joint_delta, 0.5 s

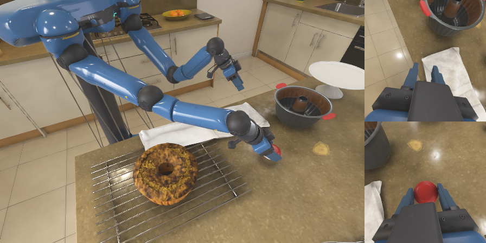R joints 6 68 28 25 -60 -37, 887 -213 56, 63 31 -72, 44 -90 0, 61. L joints -17 47 90 -18 -104 20, 717 85 122, 58 13 -81, 22 -98 0, 36. Torso joints 560. Camera 745 -711 614, -28 67 -69, 93 36 -4

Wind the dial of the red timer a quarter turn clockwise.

R478452589402502652490 L500501497500502500500
